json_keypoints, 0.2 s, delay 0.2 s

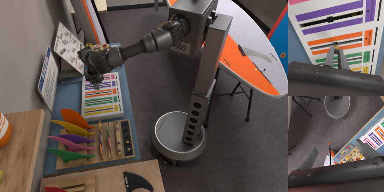R 303 -97 507, 0 0 -100, 0 100 0, 110. L 530 407 85, -1 -1 -100, -97 -24 1, 13. Base. Camera -260 1163 1105, 33 -60 -73, -88 -47 -1
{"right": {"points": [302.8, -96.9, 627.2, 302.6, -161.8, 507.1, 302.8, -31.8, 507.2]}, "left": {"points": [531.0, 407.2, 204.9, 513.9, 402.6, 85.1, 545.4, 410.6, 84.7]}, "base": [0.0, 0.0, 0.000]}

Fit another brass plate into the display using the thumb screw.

{"right": {"points": [302.0, -95.9, 627.4, 301.9, -160.8, 507.3, 302.0, -30.8, 507.5]}, "left": {"points": [534.4, 405.1, 190.4, 524.2, 402.1, 70.4, 543.6, 407.0, 70.3]}, "base": [0.1, 0.0, 0.000]}
